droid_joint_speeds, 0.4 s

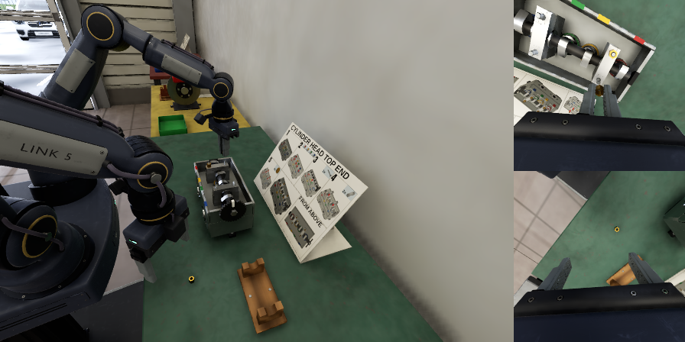R joints -61 -5 -67 131 -31 53 64, 292 -280 206, 0 0 -100, 76 65 0, 93. L joints -25 48 -8 75 -14 66 39, 544 58 207, 0 1 -100, -23 97 1, 12. Torso joints 578. Base. Camera 297 -611 629, 41 71 -58, 88 -47 5

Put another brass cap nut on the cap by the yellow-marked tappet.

[0.00, 0.00, 0.00, 0.00, 0.00, 0.00, 0.00, 0.15, -0.22, 0.06, -0.39, -0.02, 0.32, -0.04, 1.46, 1.00, 0.000, 0.000, 0.000, 0.000]
